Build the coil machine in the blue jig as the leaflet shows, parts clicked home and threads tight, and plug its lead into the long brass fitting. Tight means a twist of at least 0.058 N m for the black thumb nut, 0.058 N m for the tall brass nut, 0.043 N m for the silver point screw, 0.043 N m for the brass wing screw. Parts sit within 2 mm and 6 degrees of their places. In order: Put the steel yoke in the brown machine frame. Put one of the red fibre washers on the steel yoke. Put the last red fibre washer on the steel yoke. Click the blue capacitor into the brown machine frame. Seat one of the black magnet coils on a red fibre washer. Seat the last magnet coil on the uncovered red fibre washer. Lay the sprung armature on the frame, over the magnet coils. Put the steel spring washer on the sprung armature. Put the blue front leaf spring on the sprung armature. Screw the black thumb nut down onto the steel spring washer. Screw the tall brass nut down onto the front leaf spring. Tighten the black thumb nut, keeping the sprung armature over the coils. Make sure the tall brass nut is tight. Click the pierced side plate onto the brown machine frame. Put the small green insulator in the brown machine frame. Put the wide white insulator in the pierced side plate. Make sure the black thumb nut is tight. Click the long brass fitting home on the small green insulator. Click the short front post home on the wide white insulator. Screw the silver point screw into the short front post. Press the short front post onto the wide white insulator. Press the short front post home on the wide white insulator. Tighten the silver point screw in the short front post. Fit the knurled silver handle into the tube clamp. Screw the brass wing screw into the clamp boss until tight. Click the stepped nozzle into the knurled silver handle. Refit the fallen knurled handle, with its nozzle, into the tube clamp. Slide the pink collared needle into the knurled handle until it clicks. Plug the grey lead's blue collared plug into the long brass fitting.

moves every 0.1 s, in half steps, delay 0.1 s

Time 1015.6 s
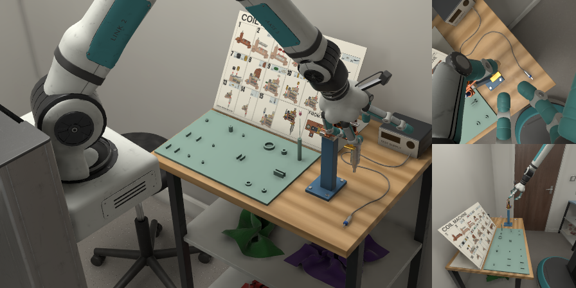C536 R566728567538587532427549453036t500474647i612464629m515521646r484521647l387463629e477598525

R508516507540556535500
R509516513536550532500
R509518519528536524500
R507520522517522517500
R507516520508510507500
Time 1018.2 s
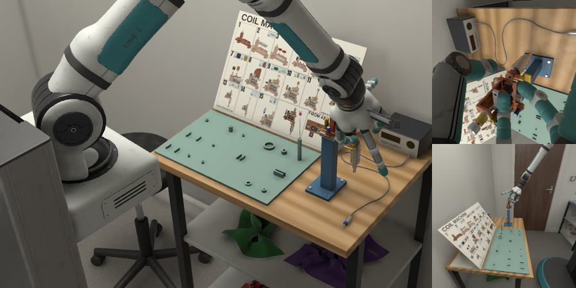C536 R570735574530585543405524519036t500474647i612464629m515521646r484521647l387463629e486606526

hold
R498498498496488494500
R498498498491476489500
R496496494491474487500
R491494489493480490500
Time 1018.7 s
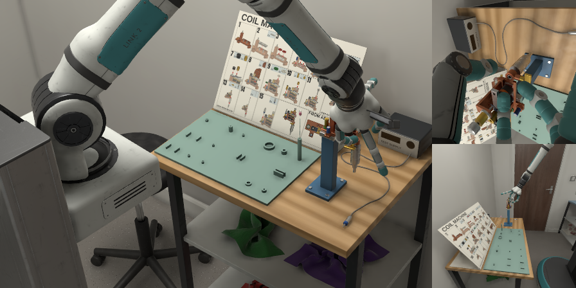C536 R570735574530585544405528512036t500474647i612464629m515521646r484521647l387463629e486606526

R487486485
R485480483
R489484489
hold
hold
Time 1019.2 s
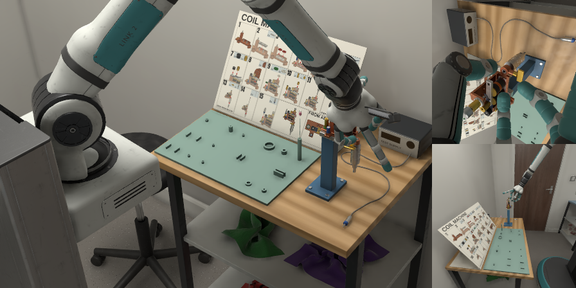C536 R567732571530585544405531505036t500474647i612464629m515521646r484521647l387463629e483603524

hold
R487480489
R477462479500500498500
R470450476
R470454476
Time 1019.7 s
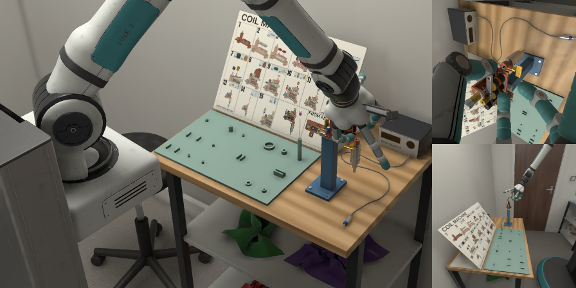C536 R565727568531585544405532505036t500474647i612464629m515521646r484521647l387463629e478598522

R483470485
R494490494
hold
hold
hold
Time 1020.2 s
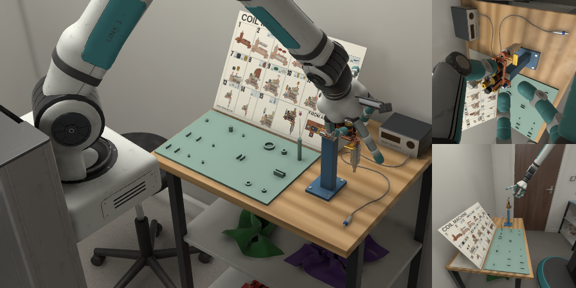C536 R562723566531585543405532505036t500474647i612464629m515521646r484521647l387463629e475595521

Rt500491503m505507503r495507503
Rt500471506m517524506r483524506
Rt500449503m530541503r473538503
Rt500449497m531543497r471541497
Rm523531494r477532494
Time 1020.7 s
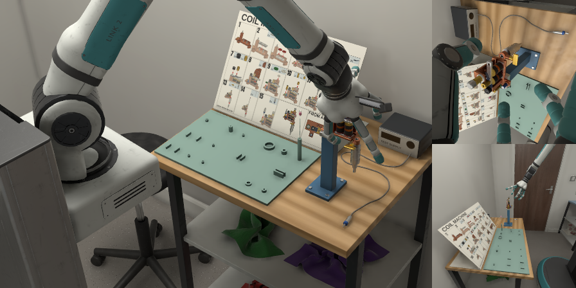C536 R562723566531585544405532505124t500427651i612464629m541557652r461554652l387463629e475595521

Rt500482495
hold
hold
hold
R494492504500496500500t500506500m499499500r501499500
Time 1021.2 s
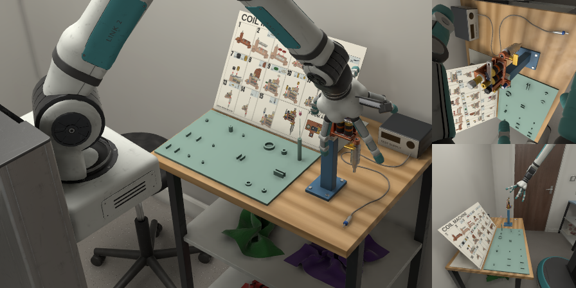C536 R562723566531585544405532505158t500409647i612464629m553572647r447573647l387463629e475595521

R493488510500494500500t500511500m497496500r503496500
R491488523498490498500t500512500m495493500r505493500
R490492533496484498500t500510500m494492500r506492500
R489494541496478498500t500507500m494492500r506492500
R487496547496476498500t500506500m494492500r506492500
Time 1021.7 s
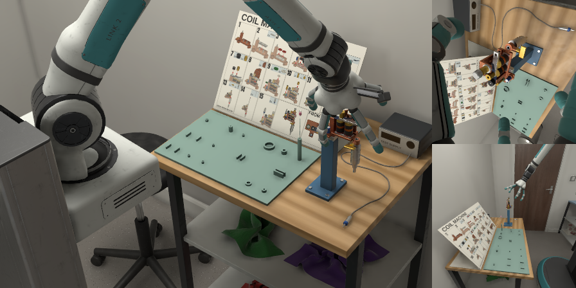C536 R559721573526585545406533493138t500425647i612464629m546563647r454563647l387463629e474595523

R487494553494472498500t500504500m494491500r506492500
R485494555494468496500t500505500m494491500r506492500
R485496555492466497500t500506500m493491500r506492500
R485498555490464497500t500507500m493491500r506492500
R487500555488464497500t500507500m493491500r506491500
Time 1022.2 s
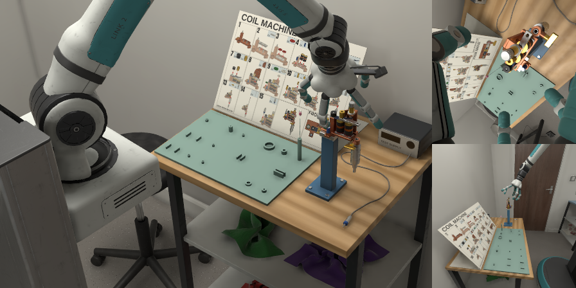C536 R556720588515588544413533463112t500433647i612464629m536550647r463551647l387463629e476598529

R485502553488466497500t500507500m493491500r506491500
R483504551488466497500t500508500m493491500r506491500
R483510549486466497500t500508499m493491499r507491499
R483514547486466497500t500508500m493490495r507491497
R481518545484466497500t500508500m493490491r507490493
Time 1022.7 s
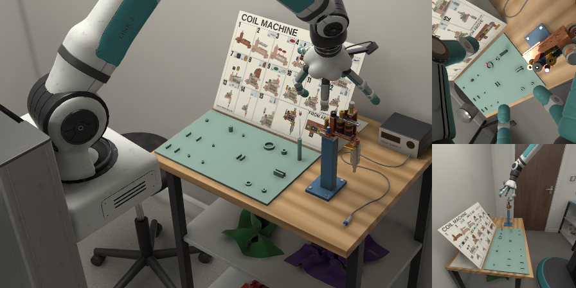C536 R552723602505593536431529434082t500445646i612464629m526536646r473538646l387463629e478604538

R481522543484466497500t500510500m494491489r506491490
R481524543482468497500t500511497m494492490r506491488
R478530539482468495500t500511493m494492494r506492492
R476534538482470495500t500511490m494492497r506492496
R476538536480472497500t500510489m494492499r506491499
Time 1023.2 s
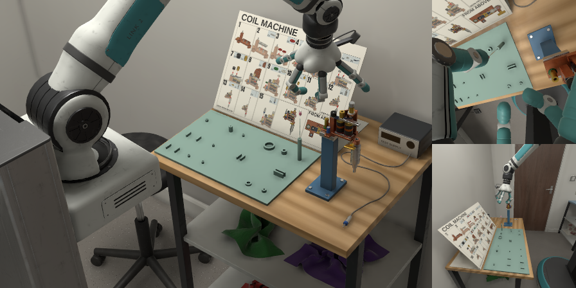C536 R546731613499598519455517412048t500462640i612464629m516523633r482524633l387463629e480612549

R478540533480472497500t500510493m494491500r507491500
R478540531484474497500t500509496m497496500r506491500
R480538529486478497500t500508499m497496500r503496500
R483534523488484497500t500506499m498497499r503497499
R487530519490486497500t500505500m498497500
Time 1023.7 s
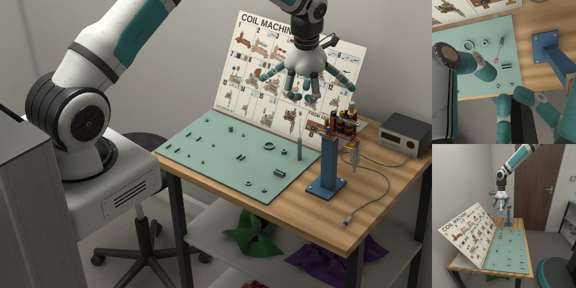C536 R541742622499600504475503403025t500475633i612464629m511515633r489515633l387463629e480623560

R489526513494490498500t500506500
R492522506496494498500t500505500
R498516500t500505500r500499500
R500512498t500501499m499499499r501498499
R500506498t500502498i497501503m498497498r502497498l502501502
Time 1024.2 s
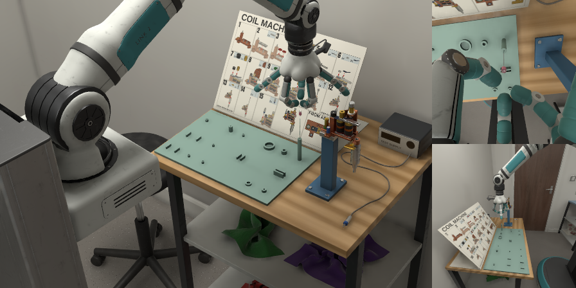C536 R540747624500600499481499402017t500482632i612464629m509513633r491513632l387463629e480627564

Rt500501500i501500500m500500499r500499500l500500499
Rm501501501r499501501l500500499
Rt500501501
hold
Rl500500501
R500498496
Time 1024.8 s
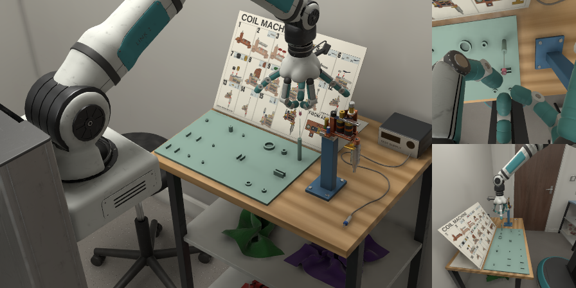C536 R540748624500600500481500402016t500484632i613464629m510513633r491513633l388464629e481627564

Rl500500501
hold
R500498496
Rl499500499
hold
R500500496
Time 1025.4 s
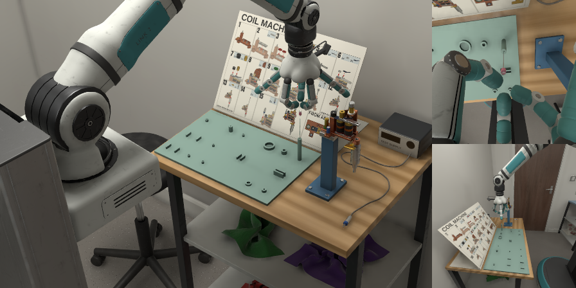C536 R540748624500600500480500402016t500484632i613464629m510513633r491513633l389464631e481627564

R500506496l498499498
R500514496
R500518496
R500518496l500500499
R500516498
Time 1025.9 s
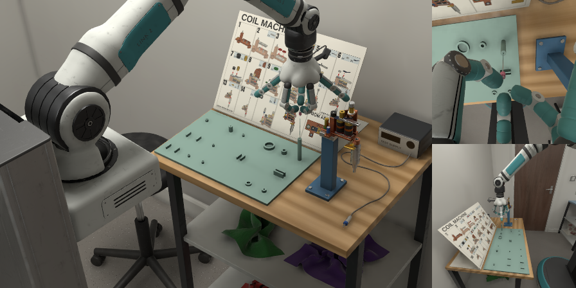C536 R540752623500600499480499402016t500484632i613464629m510513633r491513633l387463629e481629564

R500514498
R500514498l496499497
R500512496l496499496
R500508496
R500504496l499500499
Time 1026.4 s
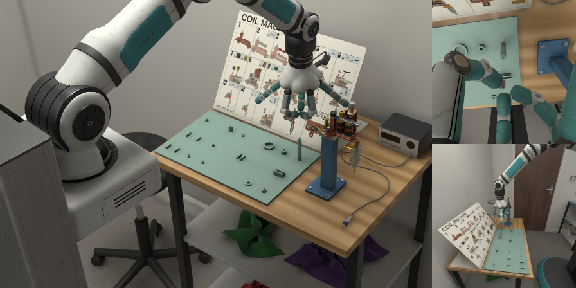C536 R540756623500600500480500402016t500484632i613464629m510513633r491513633l388464629e482632565

R500502498
R500502498
hold
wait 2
Rt500503500m498497500r502497500
Rt500505500m497496500r503496500
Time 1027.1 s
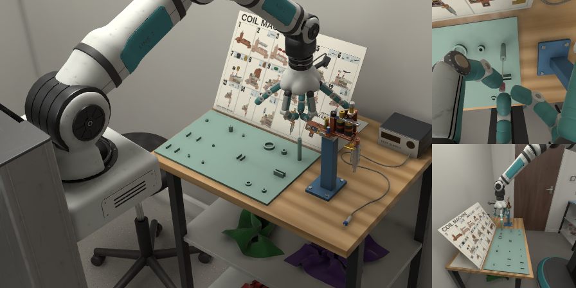C536 R540756623500600500480500402015t500485632i613464629m509513633r491513633l387464629e482632565

Rm497496500r503496500
Rt500505500m496495499r503496499
Rt500505500m496495499r503496499
Rt500505500m496495500r504496500
Rt500501499m499499498r501500499
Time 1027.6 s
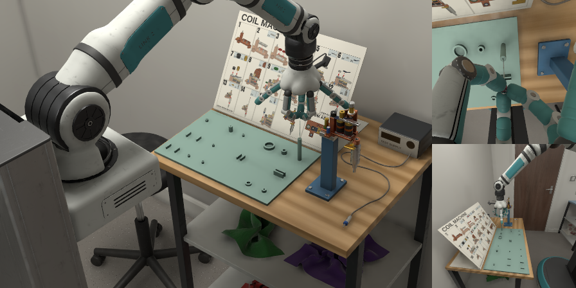C536 R540756623500600500480500402004t500491633i613464629m506508634r494508633l387464629e482632565

Rt500503497i498500501m498497496r502498497l502500502
Rt500505495i495501504m497495494r503497495l506502505
Rt500505495i494502505m496495495r503496496
Ri494502505l506502505
Ri494502505l506502505
